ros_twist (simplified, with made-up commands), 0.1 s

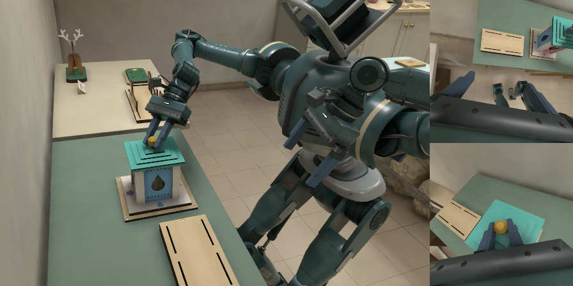R 484 -136 171, 63 39 -68, 52 -86 -1, 25. L 296 211 270, 39 -20 -90, -29 -95 9, 110. Base. Camera 774 667 671, -44 -74 -50, -87 48 6

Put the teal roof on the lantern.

right_twist: {linear: {x: 0.002, y: 0.008, z: -0.016}, angular: {x: 0.00, y: 0.00, z: 0.00}}
right_gripper: {position: 0.000}
left_twist: {linear: {x: 0.000, y: 0.000, z: 0.000}, angular: {x: 0.00, y: 0.00, z: 0.00}}
left_gripper: {position: 0.110}
cmd_vel: {linear: {x: 0.000, y: 0.000}, angular: {z: 0.00}}
